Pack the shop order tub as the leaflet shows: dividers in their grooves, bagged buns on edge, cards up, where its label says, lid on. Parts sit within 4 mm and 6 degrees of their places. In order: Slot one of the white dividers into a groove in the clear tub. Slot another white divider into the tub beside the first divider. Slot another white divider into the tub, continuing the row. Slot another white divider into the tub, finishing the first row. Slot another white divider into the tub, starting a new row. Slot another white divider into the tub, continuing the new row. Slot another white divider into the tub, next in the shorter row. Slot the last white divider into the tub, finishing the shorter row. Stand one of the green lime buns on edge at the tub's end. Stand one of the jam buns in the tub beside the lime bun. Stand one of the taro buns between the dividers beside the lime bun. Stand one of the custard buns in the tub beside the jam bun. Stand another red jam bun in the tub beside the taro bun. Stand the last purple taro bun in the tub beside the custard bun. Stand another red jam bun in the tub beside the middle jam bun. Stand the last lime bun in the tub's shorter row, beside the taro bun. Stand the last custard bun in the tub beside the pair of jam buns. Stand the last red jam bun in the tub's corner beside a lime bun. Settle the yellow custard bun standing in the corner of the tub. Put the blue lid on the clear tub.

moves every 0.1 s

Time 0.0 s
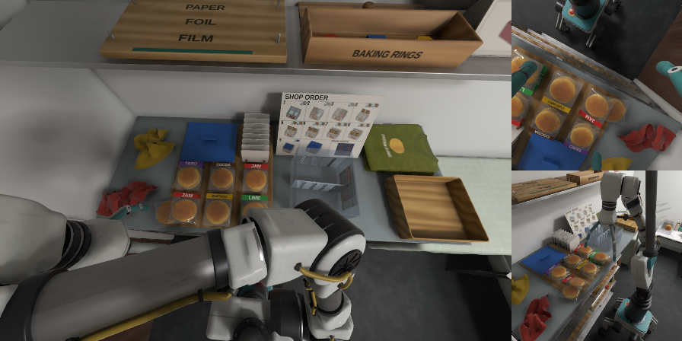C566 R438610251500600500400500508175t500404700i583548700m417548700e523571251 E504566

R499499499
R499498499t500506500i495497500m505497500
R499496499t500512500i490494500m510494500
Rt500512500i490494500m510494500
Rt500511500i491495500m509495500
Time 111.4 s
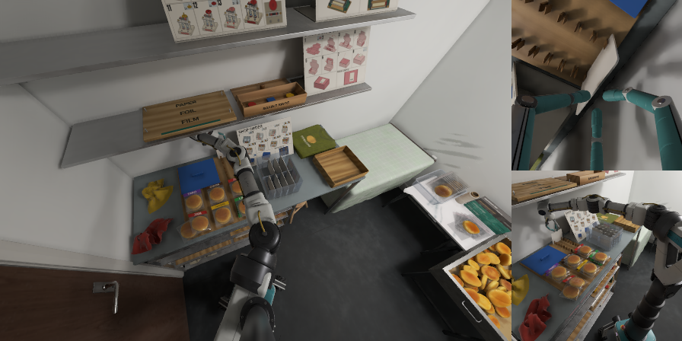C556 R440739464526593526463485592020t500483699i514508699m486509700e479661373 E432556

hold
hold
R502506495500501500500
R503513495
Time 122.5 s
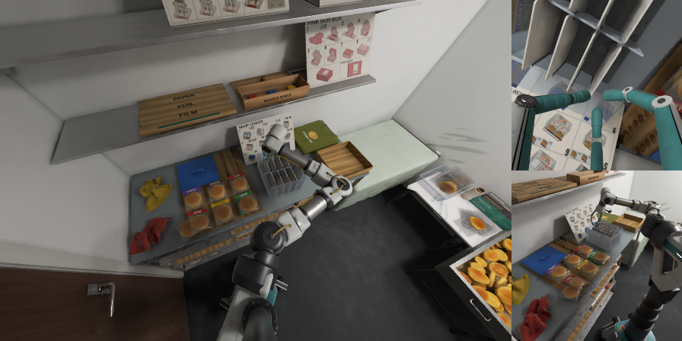C556 R518717420490596527404498473020t500484699i514508699m486508699e586666334 E432556

R500499505 B506508494
R501499507500498500500 B507509493
R500499508 B508509492
R500499509500498499500 B509510491
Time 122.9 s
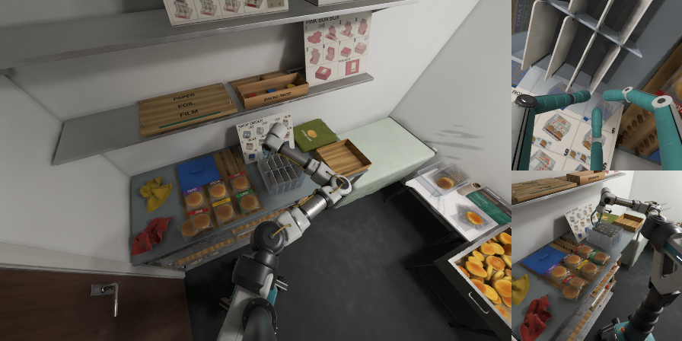C556 R518717423490596527404498471020t500484699i514508699m486508699e586666335 E432556

R501499510500498500500 B510511491
R501499510501498500500 B510512490
R501498510501498500500 B510512490
R501498510501498500500 B511512490
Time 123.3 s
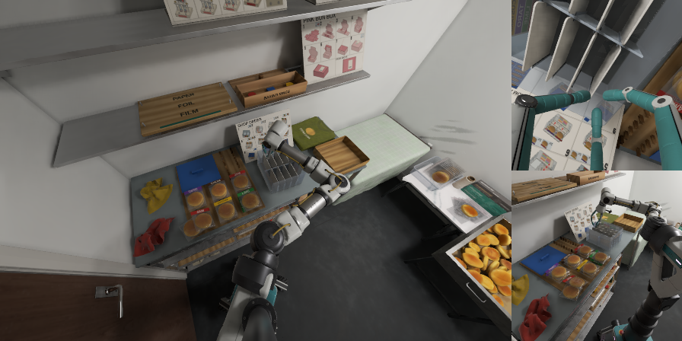C556 R519718426489596526405498469020t500484699i514508699m486508699e584665336 E432556

R501498511500497500500 B511512490
R500499512e492502510 B511513489
R501499512500497500500 B511513489
R501499511 B511513490
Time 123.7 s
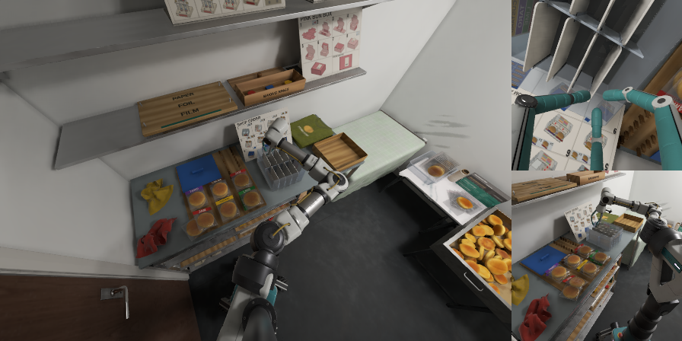C556 R520717431488596526406498466020t500484699i514508699m486508699e583665339 E432556

R500499511500498500500 B510512490
R500499510500498500500 B510512490
R501499510500498500500 B510511491
R501499510501498500500 B509511491
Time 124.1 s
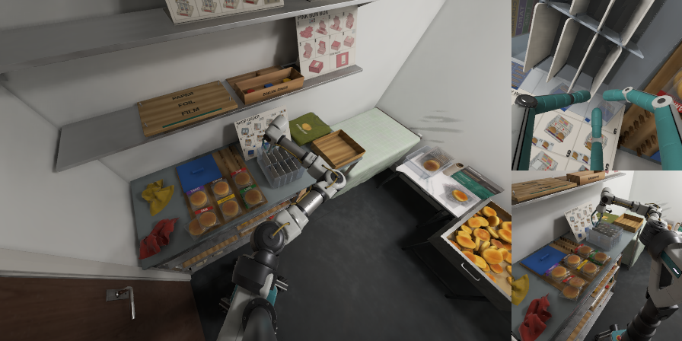C556 R520717435488596525407498463020t500484699i514508699m486508699e581664341 E432556

R500498509501498499500 B508510491
R501498508501498500500 B508510492
R500498507500498500500 B508509493
R499499507500498500500 B507508494
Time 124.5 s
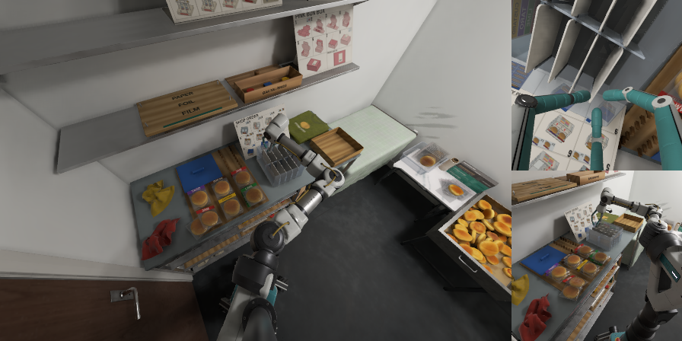C556 R520717438487596526408498461020t500484699i514508699m486508699e580664343 E432556

R499499506 B505506495
R501499505 B504505496
R501499504500499500500 B504504496
B503503497
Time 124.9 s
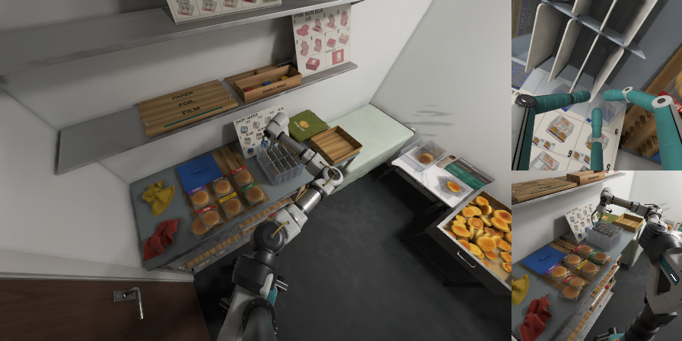C556 R521717441487596525409498460020t500484699i514508699m486508699e579663345 E432556

R499498501 B502502498
hold
hold
hold
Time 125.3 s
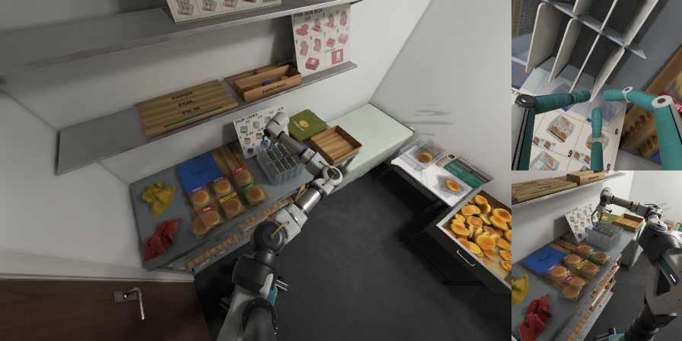C556 R521717441487596525409498459020t500484699i514508699m486508699e578663345 E432556

R499489497500501500500t500494500i506503500m494503500
R497480494499502500500t500488500i510506500m489506500
R493478486496506499500t500484500i514508500m486508500
R488485477493511499500t500483500i515509500m485509500
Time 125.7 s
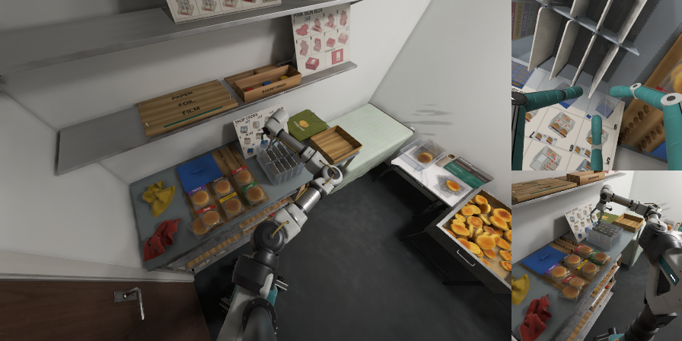C556 R519712439488596523407497463049t500469699i526515699m474515699e578662345 E432556

R483494470490515498500t500483500i515509500m485509500
R481501466489518498500t500483500i515509500m485509500e491499509
R480505464489519497500t500483500i515509500m485509500
R480507464489519497500t500484500i515509500m485509500
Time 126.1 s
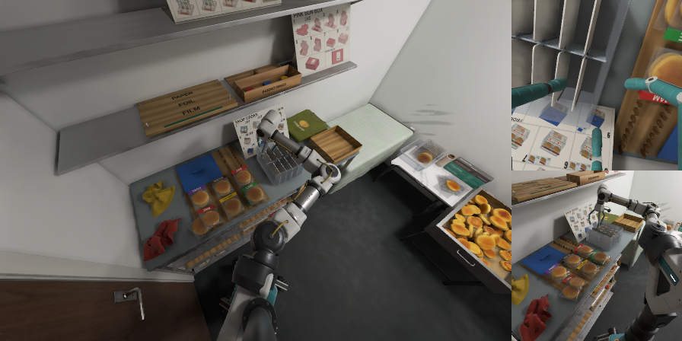C556 R513713427494599513401497484094t500446699i546527699m454527699e576661347 E432556

R481508464489519496500t500484500i515509500m485509500
R482509465489520496500t500484500i515509500m485508500
R482510467489520495500t500483500i515509500m485508500
R482510468490520495500t500483500i515508500m485508500e488497512
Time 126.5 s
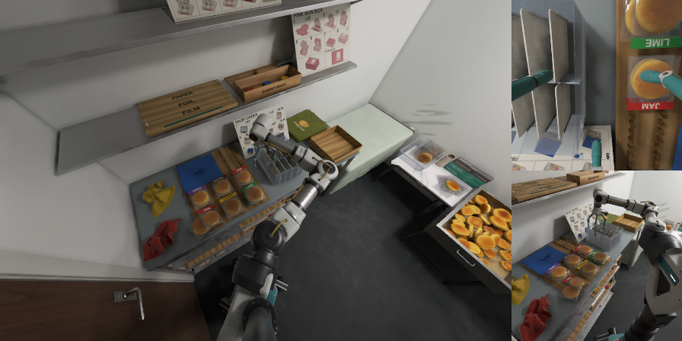C556 R507716415501600501400501507139t500424700i565538700m435538700e573659350 E432556

R483511469490520494500t500484500i514508500m485508500e487498512
R484511469491520494500e486495511
R485512471491520493500e486489511
R485513472492520492500
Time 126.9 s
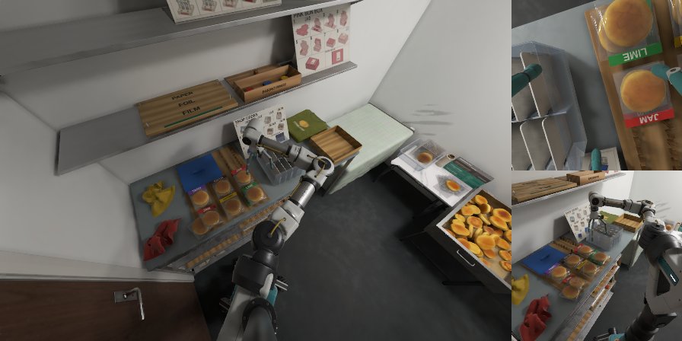C556 R502721404508599490405511530166t500411700i577545700m422544700e570658354 E432556

R485514473492520492500
R486514474492520492500
R487515475493520491500
R488516476493519491500
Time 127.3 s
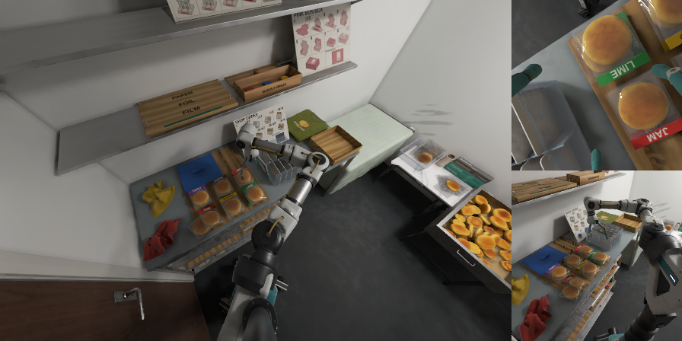C556 R498726395514597478417523550166t500411700i577545700m422544700e565655357 E432556

R488517477493519490500
R489517479494519490500
R490517480494519489500
R490518480495519489500
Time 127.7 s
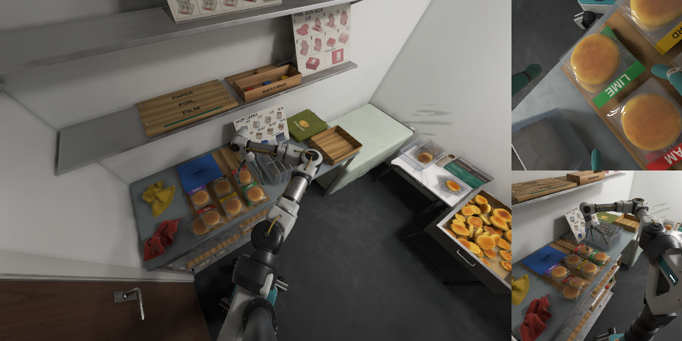C556 R495732387520592467434537565166t500411700i577545700m422544700e559655361 E432556

R490517480495518489500
R491517481496517489500
R493514484496514490500
R495510488497511492500
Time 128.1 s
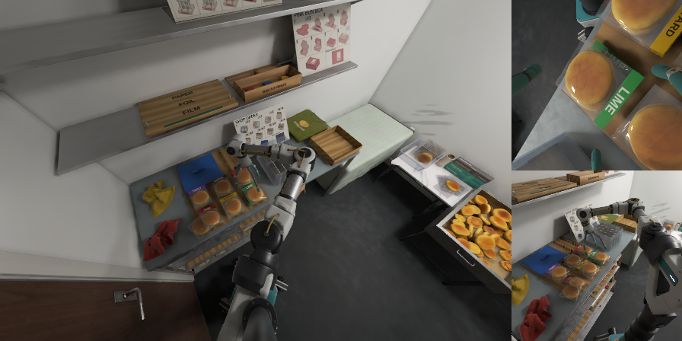C556 R492737381525588458453548574166t500411700i577545700m422544700e553655365 E432556

R497505492
hold
hold
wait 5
R501499498
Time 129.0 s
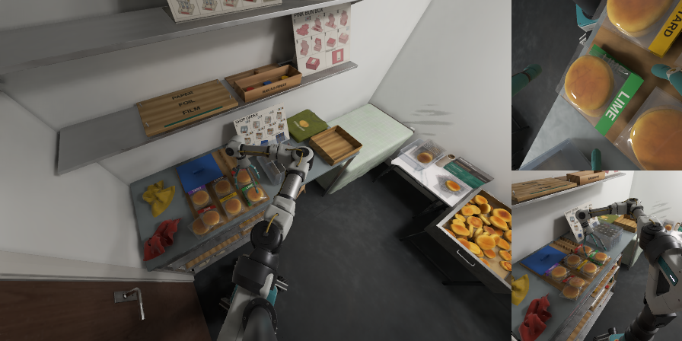C556 R492739380525586456457550575166t500411700i577545700m422544700e552655366 E432556

hold
hold
R501512498500501500500t500506500i495497500m505498500
R501525498t500511500i490494500m510495500
R501529499t500512500i490494500m510495500
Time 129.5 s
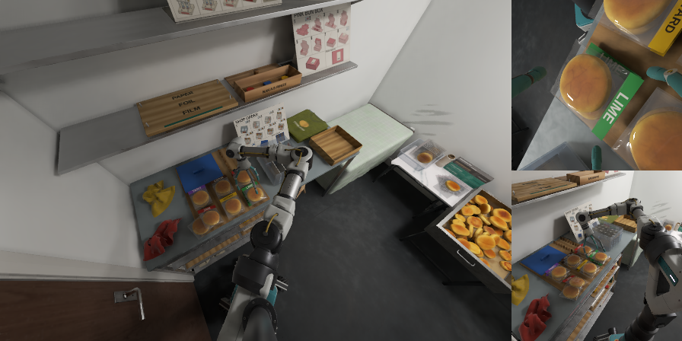C556 R492744380525586456457551575148t500420700i569540700m430540700e551655366 E432556

R501524500501501500500t500512500i490494500m510495500
R501515500t500512500i490494500m510494500
R500507499t500512500i490494500m510494500
R500501500t500512500i490494500m510494500
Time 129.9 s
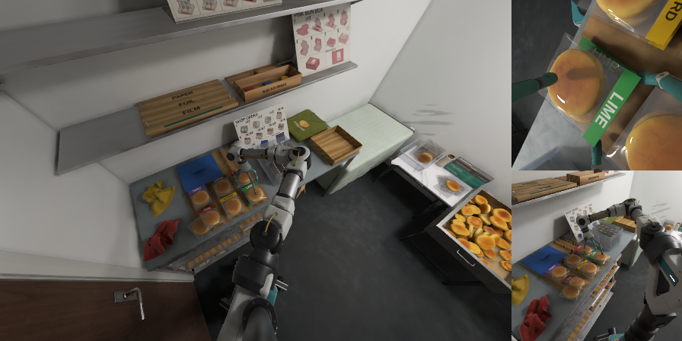C556 R492749380525586456458550576118t500435700i557533700m442533700e549655367 E432556

R499498500t500512500i490494500m510494500
R499496500t500512500i490494500m510494500
R499494500t500512500i490494500m510494500
R500494500t500512500i490494500m510494500
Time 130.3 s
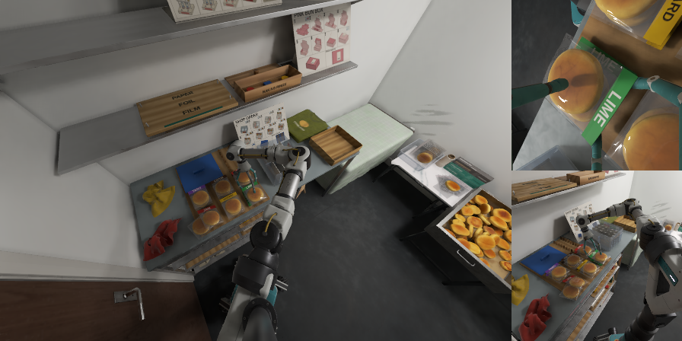C556 R491748380525587456458550576088t500451700i544525700m455526700e549655367 E432556

R500494500t500512500i490494500m510494500
R500495499t500512500i490494500m510494500
R500495499t500512500i490494500m510494500
R500496500t500512500i489494500m511494500
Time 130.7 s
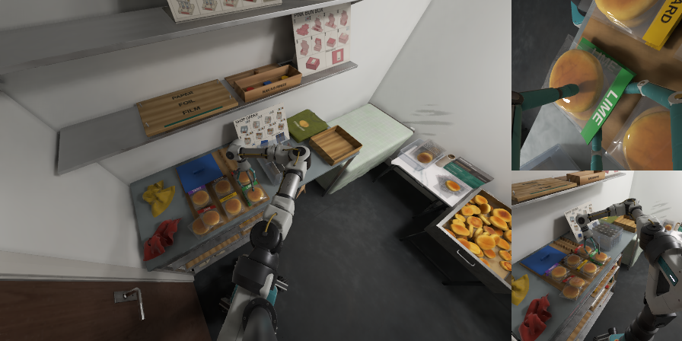C556 R491747381525587456458550576058t500467700i532518700m468519700e549655367 E432556

Rt500512500i489494500m511494500
R499499501t500513500i489494500m511494500
R499500501t500513500i489494500m511493500
Rt500513500i489493500m511493500
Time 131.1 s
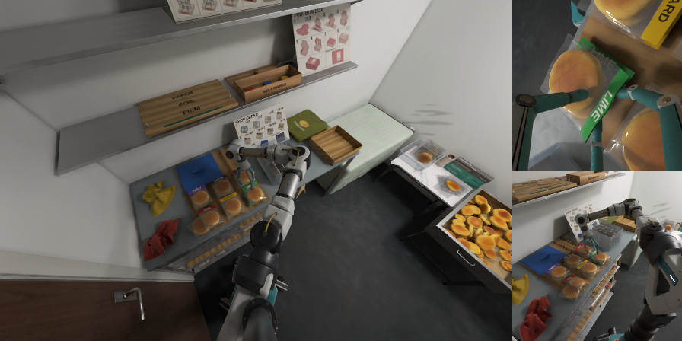C556 R491747382525587456458550576029t500482700i519512700m480512700e549655367 E432556

Rt500507499i489493499m511493499
Rt500504499i497498499m503498499
Rt500509497i493495497m508495497
hold
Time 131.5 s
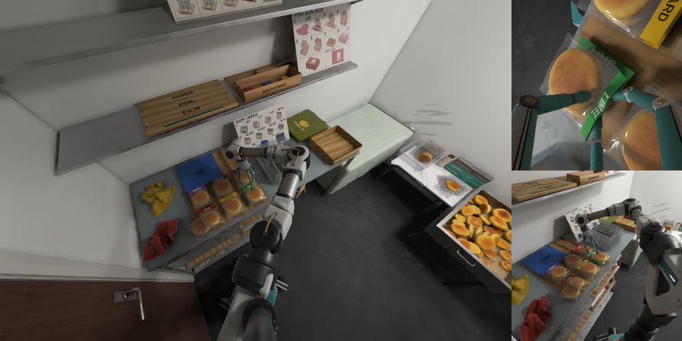C556 R491747382525586456458550576020t500486700i515509700m485509700e548655367 E432556

R500498498
R501490497
R502480495
R504467493501499502500e515500494
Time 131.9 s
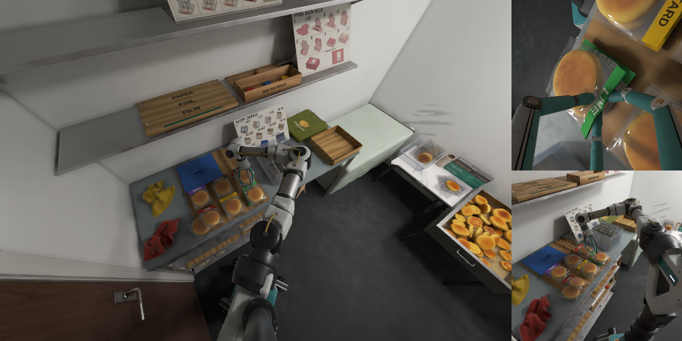C556 R491744381525587456458550576012t500490699i512507699m488507699e550655367 E432556

R504457492503499503500i496497499e519500491
R503448494505498506500e524500487
R502442497507496509500e526501485
R504441501507492512500t500502500i498499500m502499500e524499485
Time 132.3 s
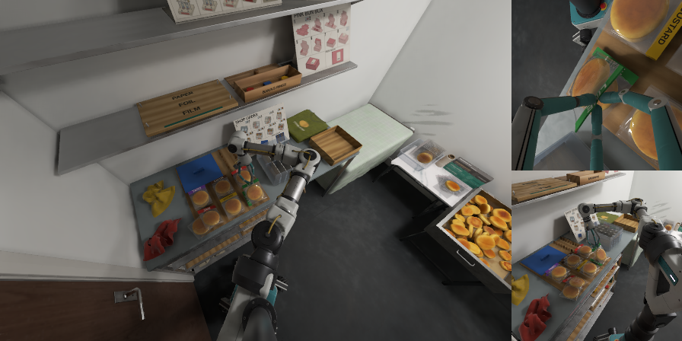C556 R491727380519591463451541577006t500492698i509505698m491505698e557655363 E432556

R508443504507487513500e523494485
R513450507505483512500t500502500e520487486
R515457508503481511500t500503499i498498499m502498499e516483488
R517463508501480510500e512482490
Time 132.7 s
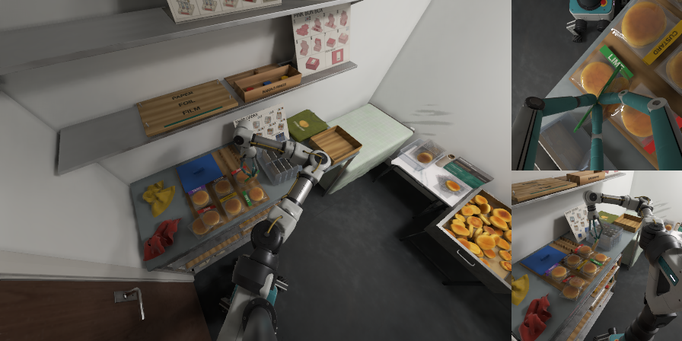C556 R495711384511595472432528568004t500493698i508506698m493505698e565652358 E432556

R517465509501479509500i498498499e511480490
R518466509501478508500e510478490
R518467509502478508500e511476488
R518469509502478508500e511480488
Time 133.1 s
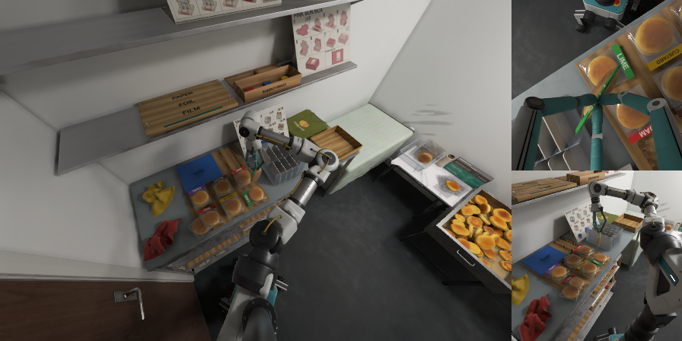C556 R500701387509597475416520551003t500493698i506506698m493505698e569645353 E432556

R519471509502478508500e511481487
R520474511503478507500e510481487
R520476511503479507500e511483486
R521479512503479507500e510483486
